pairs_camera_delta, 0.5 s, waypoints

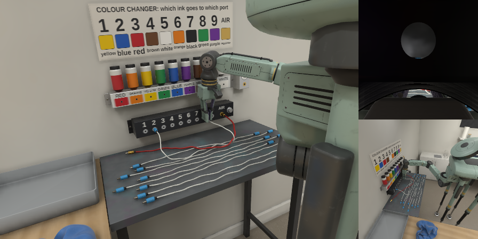R 127 -13 937, 2 89 45, 91 -20 35, 12. Base. Camera 416, -8 -94 -33

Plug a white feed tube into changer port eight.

position x=+1 y=+1 z=-2 rotation rx=+1.1 ry=-0.1 rz=+0.4 grip=-12 | base forward=+0 left=+0 turn_left=+0.0
